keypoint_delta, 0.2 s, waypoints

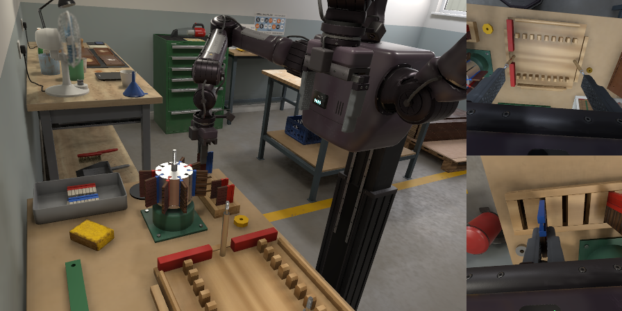R -57 506 1025, 0 100 0, 46 0 -89, 7. L 183 185 601, 0 100 0, 46 0 -89, 110. Base. Camera 609, 4 43 90, 100 -9 0

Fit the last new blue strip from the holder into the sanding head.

R500497500503499494497499507 L500500501 B500500500
